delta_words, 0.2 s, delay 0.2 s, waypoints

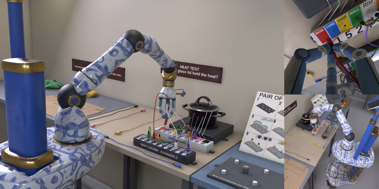R 140 480 1481, -3 99 -14, -15 -15 -98, 3, tips 0 -10 147, 9 5 148, -7 4 147. Base. Camera 590, 1 24 97, 100 -4 0

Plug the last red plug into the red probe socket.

R down 2 tipaway 0 close 2t500501499i497498499m500500500 B500500500
